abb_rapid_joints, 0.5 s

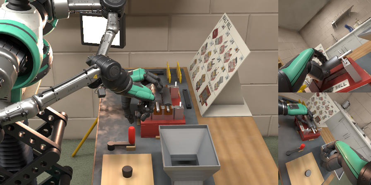R joints -27 82 44 132 89 -63 3, 415 -270 202, 0 0 -100, 82 57 0, 18, tips 15 31 124, 23 63 125, 6 64 125, -10 40 66, -21 39 60. L joints 101 17 -126 122 -4 -104 124, 490 -4 131, 74 0 -68, -68 0 -74, 26, tips 15 -24 125, 23 -65 125, 7 -65 125, -10 -43 56, -22 -42 51. Torso joints 214. Base. Camera 385 -1299 858, 3 87 -49, 100 -4 0
T_ROB_R: MoveAbsJ [-27.0,82.3,43.9,132.1,88.7,-62.9,3.0], vmax, fine, tool0;
T_ROB_R: g_MoveTo 17.8;
T_ROB_R: Set_thumb [15.2,30.8,124.3];
T_ROB_R: Set_index [23.4,63.4,125.0];
T_ROB_R: Set_middle [5.7,63.7,125.0];
T_ROB_R: Set_ring [-10.1,40.2,65.9];
T_ROB_R: Set_little [-21.1,38.8,59.5];
T_ROB_L: MoveAbsJ [101.0,16.6,-126.0,121.8,-3.7,-103.9,123.7], vmax, fine, tool0;
T_ROB_L: g_MoveTo 26.5;
T_ROB_L: Set_thumb [15.0,-23.6,124.5];
T_ROB_L: Set_index [22.9,-64.9,125.4];
T_ROB_L: Set_middle [7.0,-65.1,125.3];
T_ROB_L: Set_ring [-10.4,-42.6,55.7];
T_ROB_L: Set_little [-21.9,-41.5,51.0];
Set_torso [214.5];
Set_base [0.0,0.0,0.0];

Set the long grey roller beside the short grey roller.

T_ROB_R: MoveAbsJ [-27.0,82.2,44.0,132.3,88.6,-62.9,3.0], vmax, fine, tool0;
T_ROB_R: g_MoveTo 18.3;
T_ROB_R: Set_thumb [15.2,31.3,124.3];
T_ROB_R: Set_ring [-10.2,40.2,66.0];
T_ROB_R: Set_little [-21.6,38.7,59.9];
T_ROB_L: MoveAbsJ [100.0,16.2,-126.3,121.0,-4.5,-104.0,124.0], vmax, fine, tool0;
T_ROB_L: g_MoveTo 11.4;
T_ROB_L: Set_thumb [19.0,-56.6,112.5];
T_ROB_L: Set_index [21.8,-51.9,121.4];
T_ROB_L: Set_middle [6.1,-52.4,120.2];
T_ROB_L: Set_ring [-10.6,-42.9,55.3];
T_ROB_L: Set_little [-21.2,-40.7,51.8];
